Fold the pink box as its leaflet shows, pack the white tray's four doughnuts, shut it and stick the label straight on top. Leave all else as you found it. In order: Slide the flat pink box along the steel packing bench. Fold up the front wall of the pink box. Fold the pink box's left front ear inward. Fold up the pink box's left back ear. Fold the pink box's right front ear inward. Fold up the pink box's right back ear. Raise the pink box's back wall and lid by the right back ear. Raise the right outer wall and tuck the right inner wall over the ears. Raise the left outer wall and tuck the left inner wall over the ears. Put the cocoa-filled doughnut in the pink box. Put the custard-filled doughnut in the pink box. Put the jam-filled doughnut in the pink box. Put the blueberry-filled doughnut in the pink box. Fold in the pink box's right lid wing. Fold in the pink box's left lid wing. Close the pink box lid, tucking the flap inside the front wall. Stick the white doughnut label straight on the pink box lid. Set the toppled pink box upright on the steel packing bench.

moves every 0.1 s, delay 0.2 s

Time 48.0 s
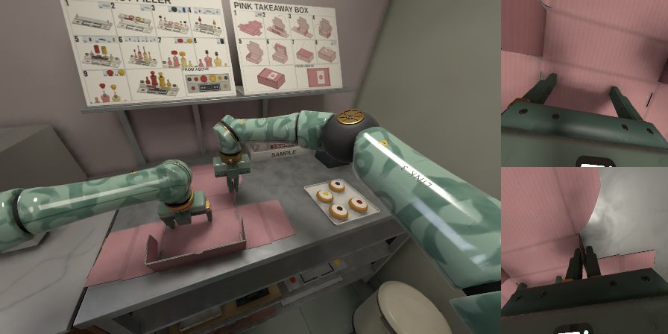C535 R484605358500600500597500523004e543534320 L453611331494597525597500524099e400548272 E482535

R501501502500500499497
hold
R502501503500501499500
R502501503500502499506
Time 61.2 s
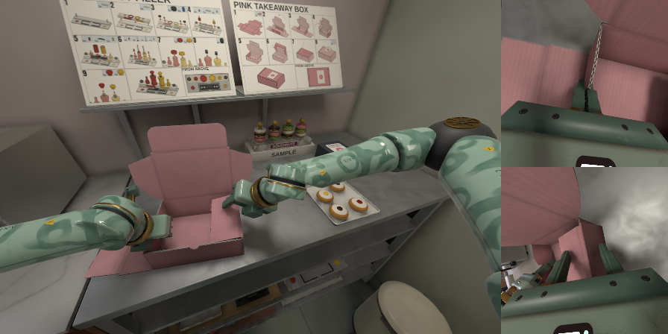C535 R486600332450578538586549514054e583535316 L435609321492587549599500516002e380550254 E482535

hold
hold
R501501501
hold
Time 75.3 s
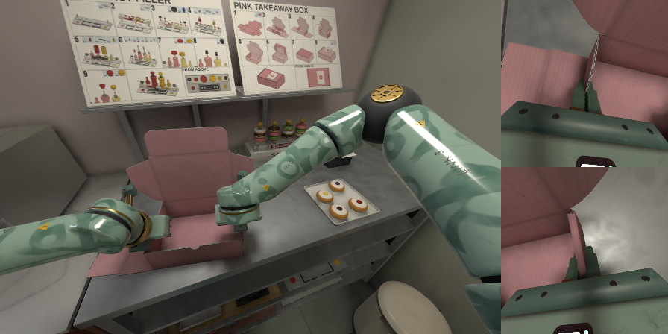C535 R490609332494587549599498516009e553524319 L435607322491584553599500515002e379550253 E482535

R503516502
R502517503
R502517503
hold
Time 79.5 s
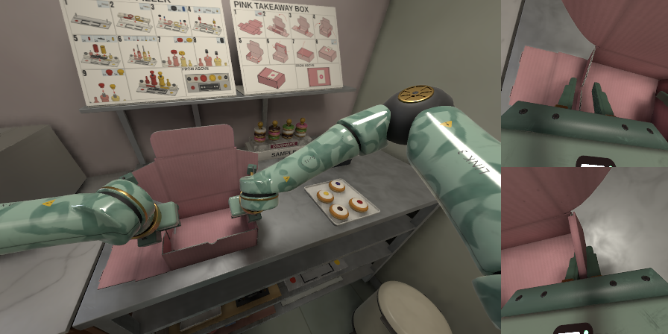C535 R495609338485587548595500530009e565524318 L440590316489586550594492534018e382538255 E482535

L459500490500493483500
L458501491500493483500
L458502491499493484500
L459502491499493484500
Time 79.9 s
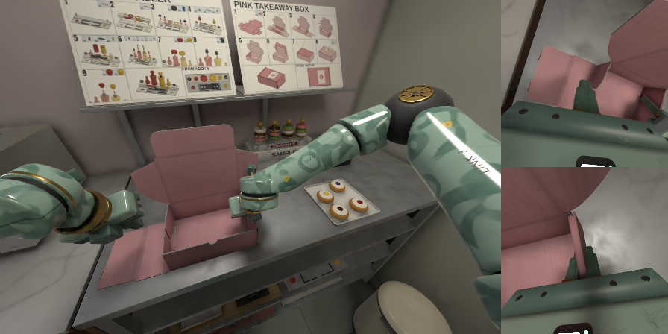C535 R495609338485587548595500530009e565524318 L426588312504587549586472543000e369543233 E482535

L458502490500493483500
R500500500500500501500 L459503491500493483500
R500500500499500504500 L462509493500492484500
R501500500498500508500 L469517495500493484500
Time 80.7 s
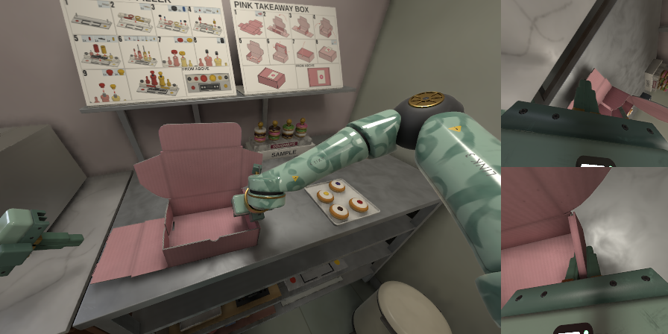C535 R495609338475586545595512530009e574528317 L396599307536578552551437559000e364551207 E482535

R500500499501500497500 L528496508503506505500e501498516
R499500499502500493500 L520482505504508506500
R498500499503500491500 L517475504505510507500
R497500499502500492500 L518475504505510507500
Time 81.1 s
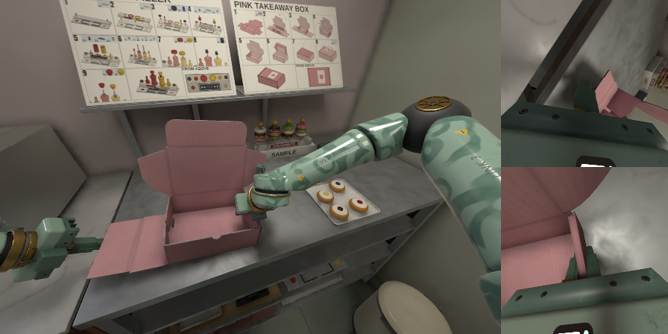C535 R495609338478586546595508530009e570526317 L407601311539576553556435552000e364551213 E482535

R498500499501500495500 L522474506506511508500
L525475507506512508530
L526479507506512508500
L524486507506511508540
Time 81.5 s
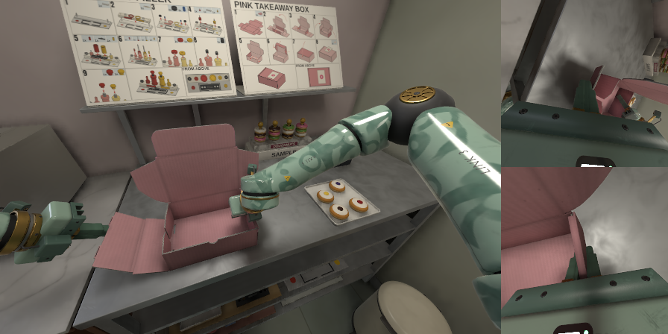C535 R495609338485587548595500531009e565524318 L415591313538576553569438538000e365548218 E482535

L526493508504507505526
L529497508
L533501509500501500500
L534506510
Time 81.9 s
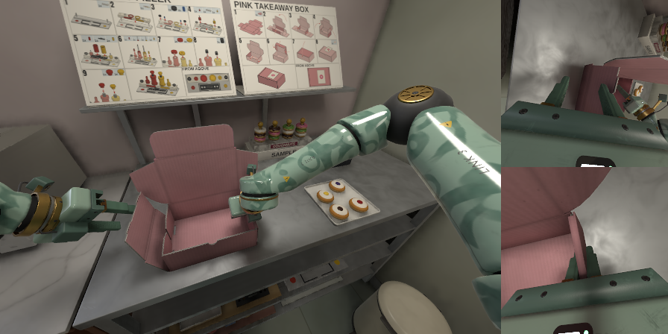C535 R495609338485587548595500531009e565524318 L426586317538576553578443525056e367548227 E482535

L528514508
L521519506
L519520505501499500500
L519520505501499502497e509507517
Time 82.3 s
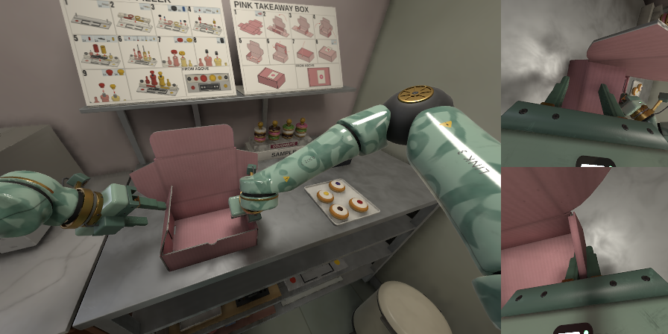C535 R495609338485587548595500530009e565524318 L439589321539575553578443524056e370551237 E482535

L513519504500498508500
L505517502500497513500
L500510501501498510500
hold
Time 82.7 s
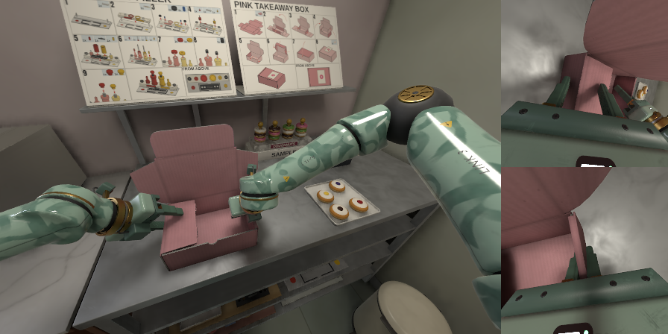C535 R495609338485587548595499530009e565524318 L446598323529578555583451526053e374552245 E482535

hold
L500501500
L500501500
L500502500500500501490
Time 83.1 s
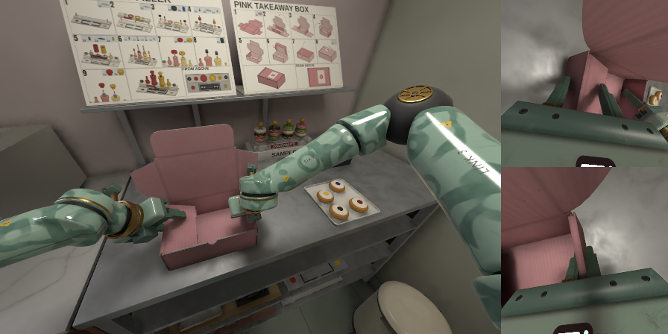C535 R495609338485587548595500530009e565524318 L446599323526579556585453526053e375552246 E482535

L498507501500500508500
L496512503500500515490
L497513502498500517490
L495512501495499518490
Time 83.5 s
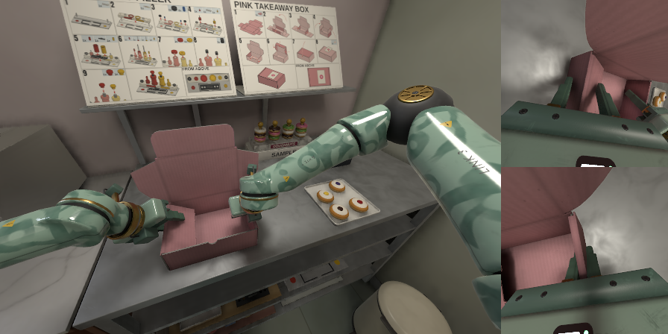C535 R495609338486587548595499530009e565524318 L445601323519581556588461526042e377552250 E482535

L496509500494500518490
L496506499495500517474
L497503498497500510500
L496504498
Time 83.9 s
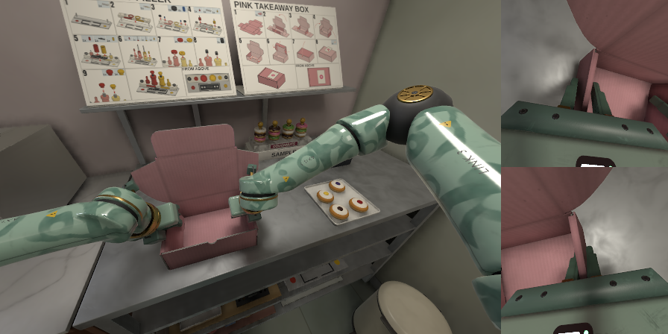C535 R495609338486587548596499529009e565524318 L443604323496586551595488528024e384547259 E482535

L495503498498500504500
L494502498497500507500
L494501498497500509500
L493500498497500509500
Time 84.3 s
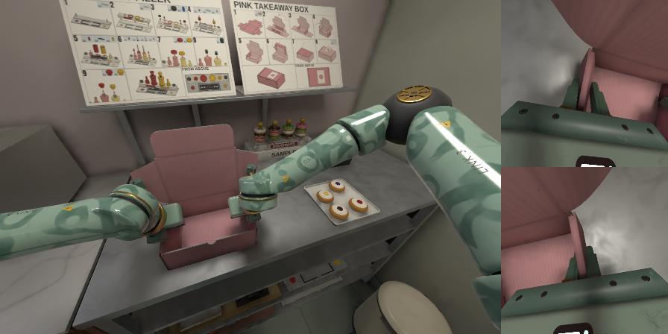C535 R494609338485586548595500530009e564524318 L443604323490586550596495529021e386546260 E482535

L493500498497500508500
hold
hold
L498502500
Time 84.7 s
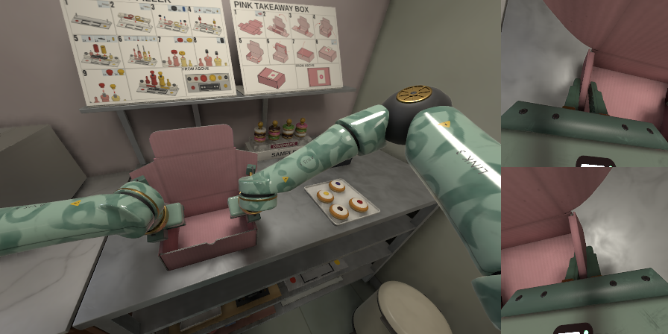C535 R494609338485586548595499530009e565524318 L441603322484586548596502529009e387544262 E482535

L498503500
L498506500499500502497
L498511500499500503507
L498516500
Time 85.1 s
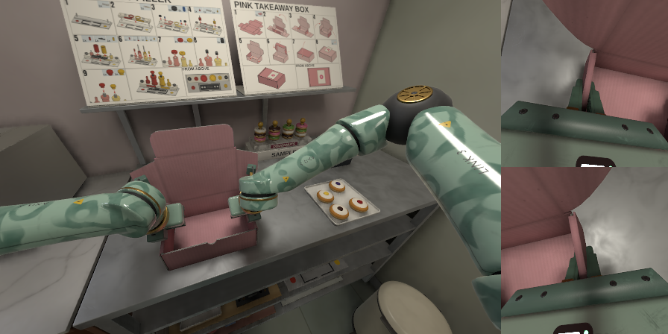C535 R494609338485586548595500530009e564524318 L441603323483586548596503528009e387544262 E482535

L498521500499499502510
L497522499
L499512499
L498512499499500501500
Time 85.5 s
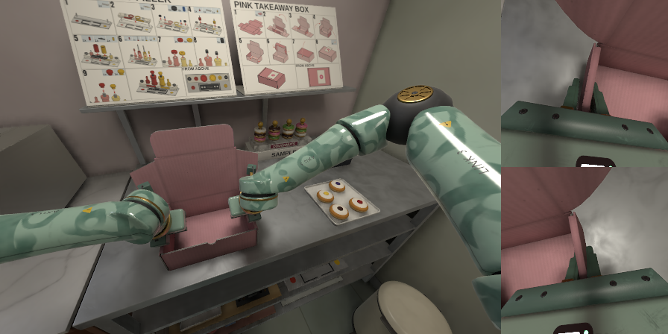C535 R495609338485587548595500530009e565524318 L441609323482586547596504529020e388547263 E482535

L498514499
L498514500501500501492
hold
hold
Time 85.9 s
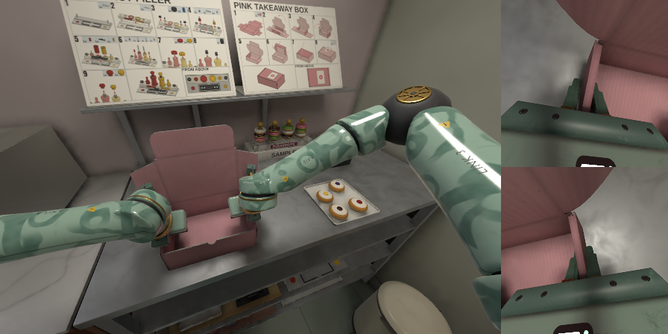C535 R494609338485587548595500530009e564524318 L441610323482588545596505528012e388547263 E482535

hold
hold
R500500500500500500517 L499497496503500502514
R501497499 L501482491
R504481490 L504469488
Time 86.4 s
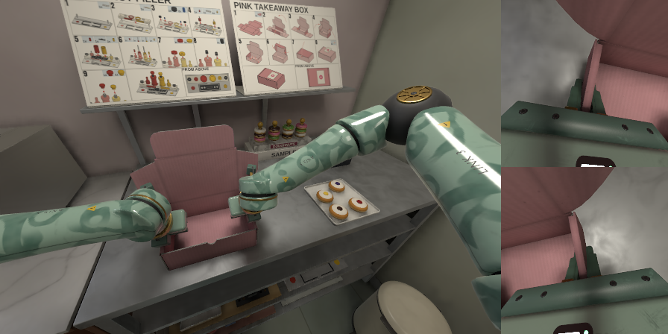C535 R494609338485587548595500530009e564524318 L441609321483588544596505528026e388546263 E482535

R507462480 L505463487
R508454485 L504467487
R509456497 L503473489500499500500
R522469507 L501475491498496495500
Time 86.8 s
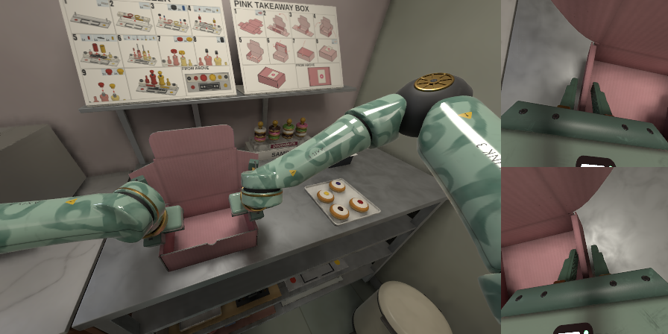C535 R497598333485586548595500530026e569515314 L443597317482587546596505528026e387537261 E482535

R538485513499500500540 L497476491496493490540
R545496516497503500500 L491478492496491487540
R546500516495507500500 L485481494495490486539
R546503514494510500500 L480483496495491486500
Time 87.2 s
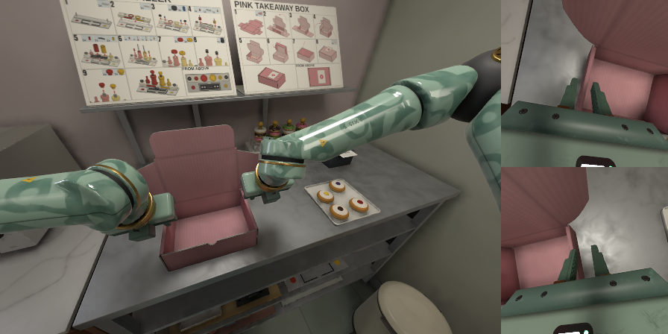C535 R511587338486587546596501528065e586513308 L441585312489590541593494537062e383531255 E482535

R546504511492512499500e535519487 L479485497495491487500
R547506506491513499500e534522486 L479486496495491487500
R549509501491513499500e533522483 L478486497495491487500
R549510497491513499500e532525481 L478486496495491486500
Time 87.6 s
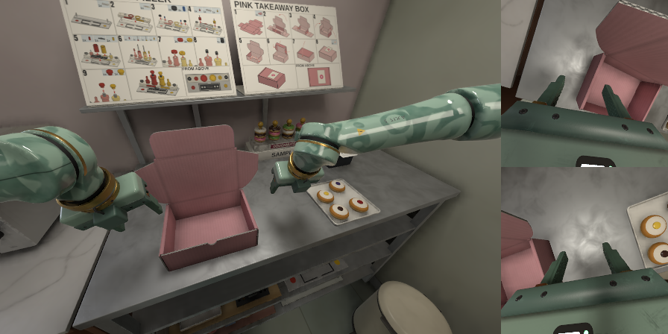C535 R529589342492592539599503514066e603521301 L434579311501594534585481549070e375531245 E482535

R548511496491513499500e528522480 L478485496495490486500
R548512496491513499500e525520479 L477485497495490487500
R547511495491513499500e523520479 L479486497496492488500
R548511494490513499500e520520479 L488492498498495492500
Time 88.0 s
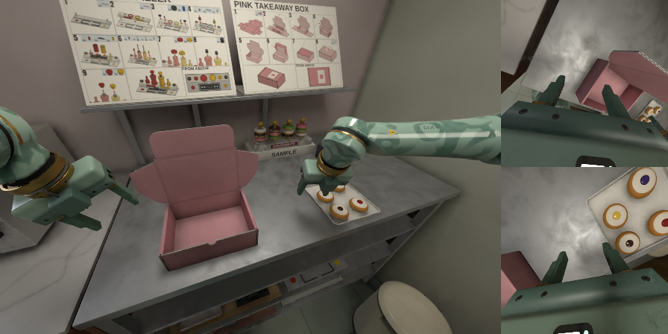C535 R550593341499596527600503495066e616530292 L424572309517594529571468562070e370532235 E482535

R545509495491512499500
R528506497495507499500 L500500500
R510502500
R501500500500501499500
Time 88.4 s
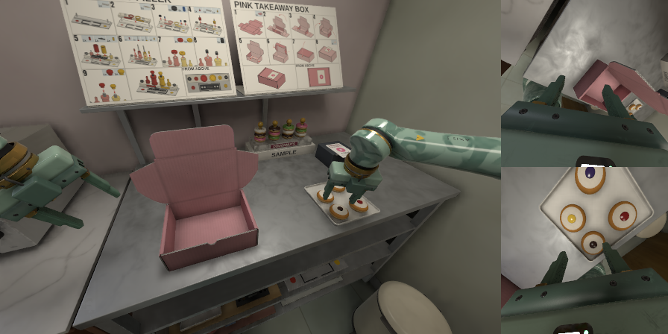C535 R569597339502599514597501477066e623538284 L419570309525593527564463568070e369533232 E482535

hold
R500503500
R501516499
R501529499
